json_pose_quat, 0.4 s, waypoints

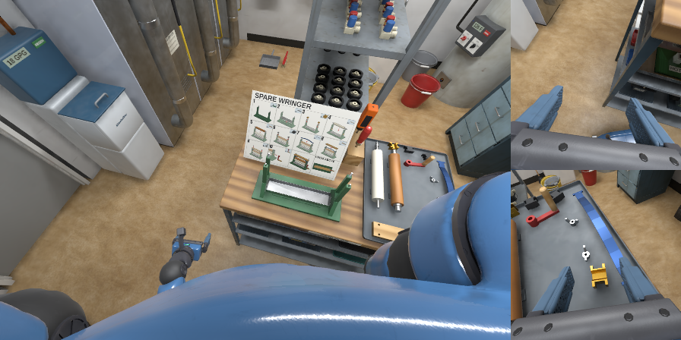R 241 -771 930, 57 -50 -66, -66 -75 0, 68. L 334 193 823, 66 -13 -74, -27 -96 -8, 94. Base. Camera 97 -12 1682, 50 -8 -86, -16 -99 0
{"right": {"position": [0.241, -0.771, 0.930], "rotation": [0.145, 0.852, -0.320, 0.388], "gripper": 0.068}, "left": {"position": [0.334, 0.193, 0.823], "rotation": [0.014, 0.922, -0.141, 0.359], "gripper": 0.094}, "base": [0.000, 0.000, 0.000]}

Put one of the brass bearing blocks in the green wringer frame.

{"right": {"position": [0.241, -0.771, 0.928], "rotation": [0.147, 0.852, -0.317, 0.391], "gripper": 0.042}, "left": {"position": [0.334, 0.192, 0.822], "rotation": [0.016, 0.922, -0.139, 0.360]}, "base": [0.000, -0.001, 0.000]}
